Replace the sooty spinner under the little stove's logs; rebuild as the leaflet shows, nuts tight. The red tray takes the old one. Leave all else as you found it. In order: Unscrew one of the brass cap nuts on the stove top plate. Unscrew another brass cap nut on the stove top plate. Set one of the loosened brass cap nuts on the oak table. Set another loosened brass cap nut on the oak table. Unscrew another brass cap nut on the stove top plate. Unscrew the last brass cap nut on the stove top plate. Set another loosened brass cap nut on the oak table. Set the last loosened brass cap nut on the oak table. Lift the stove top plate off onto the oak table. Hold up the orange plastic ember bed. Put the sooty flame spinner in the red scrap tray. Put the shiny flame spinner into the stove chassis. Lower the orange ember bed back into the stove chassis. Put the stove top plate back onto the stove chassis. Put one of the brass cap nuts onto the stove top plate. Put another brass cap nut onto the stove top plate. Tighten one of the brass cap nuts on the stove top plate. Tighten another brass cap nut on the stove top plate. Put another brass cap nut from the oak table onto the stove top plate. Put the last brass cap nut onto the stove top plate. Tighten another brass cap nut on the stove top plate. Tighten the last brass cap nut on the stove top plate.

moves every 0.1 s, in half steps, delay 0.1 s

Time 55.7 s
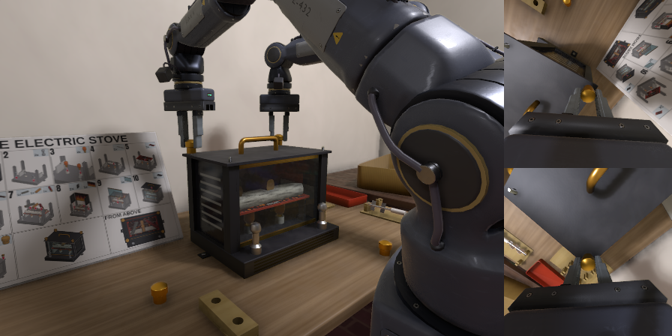C510 R519518464500600500400500492026e587452424 L464517421500600501406500534026e507448355

R504498498500428500500 L501498498498428499500
R504498498500468500500 L500498497500468500500
R504498498500492500500 L500498497500492500500
R501498498500506500500 L500498497500504500500
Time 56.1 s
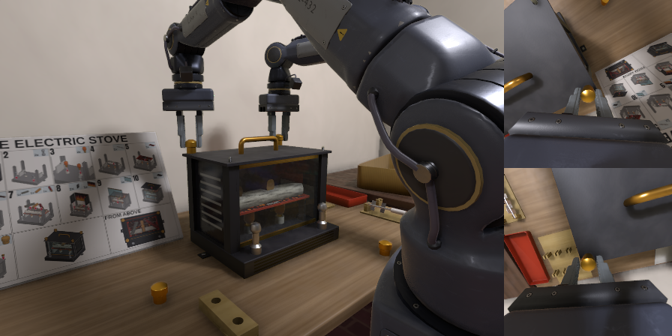C510 R520518465500600500413500451036e588453426 L464517421500600500400500492031e509448357

R500498497500546500500 L503500497500546500500
R500498497500588500500 L503500497500590500500
R503498497500614500500 L503498497500614500500
R501498498500616500500 L503498500500616500500
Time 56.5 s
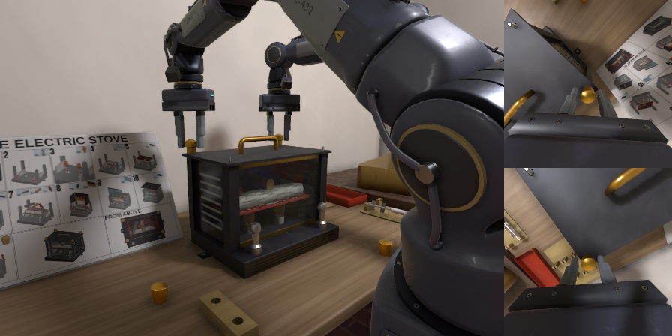C510 R520517465500600500401500488036e587453425 L464517421500600500405500531036e508448356

R501498498500620500500 L503498500500620500500
R501498498500618500500 L501500498500616500500
R503500497500616500500 L501498498502616501500
R503500497500616500500 L503498497502616501500
